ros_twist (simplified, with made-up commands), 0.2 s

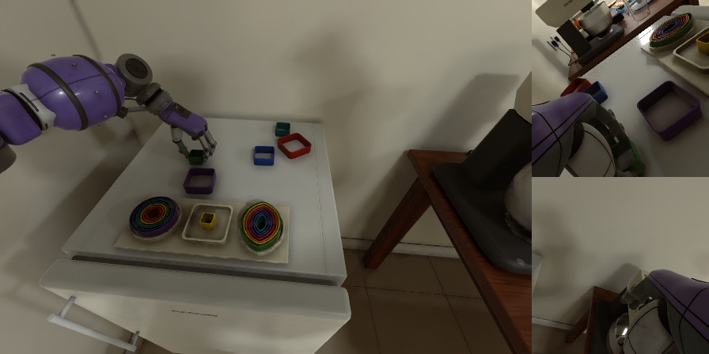R 469 -201 426, 0 0 -100, 100 0 0, 96, tips 15 -12 123, 21 106 124, 4 106 125, -13 107 122. L 513 404 26, 0 0 -100, -36 93 0, 32, tips 15 -23 124, 24 -70 125, 6 -70 125, -10 -40 63. Base. Head 26 45. Camera 178 36 401, 64 31 -70, 44 -90 0

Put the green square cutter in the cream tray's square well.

right_twist: {linear: {x: 0.000, y: 0.000, z: 0.000}, angular: {x: 0.00, y: 0.00, z: 0.00}}
right_gripper: {position: 0.096}
right_thumb: {thumb_x: 0.000, thumb_y: 0.000, thumb_z: 0.000}
right_index: {index_x: 0.000, index_y: 0.000, index_z: 0.000}
right_middle: {middle_x: 0.000, middle_y: 0.000, middle_z: 0.000}
right_ring: {ring_x: 0.000, ring_y: 0.000, ring_z: 0.000}
left_twist: {linear: {x: -0.024, y: -0.020, z: 0.115}, angular: {x: 0.00, y: 0.00, z: 0.00}}
left_gripper: {position: 0.017}
left_thumb: {thumb_x: 0.000, thumb_y: 0.000, thumb_z: 0.000}
left_index: {index_x: 0.000, index_y: 0.000, index_z: 0.000}
left_middle: {middle_x: 0.000, middle_y: 0.000, middle_z: 0.000}
left_ring: {ring_x: 0.000, ring_y: 0.000, ring_z: -0.012}
cmd_vel: {linear: {x: 0.000, y: 0.000}, angular: {z: 0.00}}
head: {pan: 0.00, tilt: 0.00}
